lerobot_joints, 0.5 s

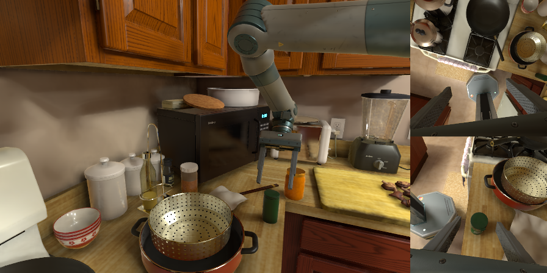R joints 101 28 124 113 83 85 -17, 333 -514 119, 28 54 -79, 88 -47 0, 82. L joints 127 14 -93 88 -54 97 -105, 523 -8 548, 0 0 -100, 0 -100 0, 128. Torso joints 891. Camera 579 78 421, -5 -97 -25, -100 5 0
{"right_j1.pos": 101.2, "right_j2.pos": 28.0, "right_j3.pos": 124.2, "right_j4.pos": 113.1, "right_j5.pos": 83.0, "right_j6.pos": 85.4, "right_j7.pos": -17.2, "right_grip.pos": 64, "left_j1.pos": 127.3, "left_j2.pos": 13.6, "left_j3.pos": -93.0, "left_j4.pos": 87.7, "left_j5.pos": -54.0, "left_j6.pos": 97.1, "left_j7.pos": -104.5, "left_grip.pos": 100, "t1.pos": 891.2}

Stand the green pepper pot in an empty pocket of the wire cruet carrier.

{"right_j1.pos": 98.3, "right_j2.pos": 27.8, "right_j3.pos": 128.5, "right_j4.pos": 112.3, "right_j5.pos": 86.2, "right_j6.pos": 83.5, "right_j7.pos": -17.6, "right_grip.pos": 64, "left_j1.pos": 127.3, "left_j2.pos": 13.6, "left_j3.pos": -93.0, "left_j4.pos": 87.7, "left_j5.pos": -54.0, "left_j6.pos": 97.1, "left_j7.pos": -104.5, "left_grip.pos": 100, "t1.pos": 891.2}
